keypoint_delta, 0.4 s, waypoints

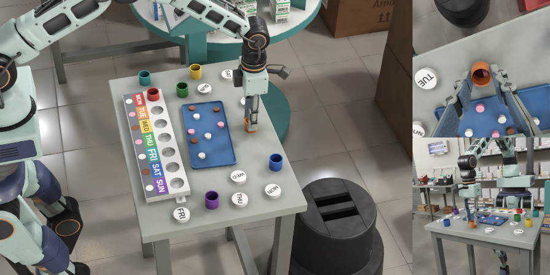R 103 1287 1360, -1 100 -1, 16 -1 -99, 33. Camera 1329, -1 71 71, 100 1 0

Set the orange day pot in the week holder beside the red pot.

R482457551510501418508472434
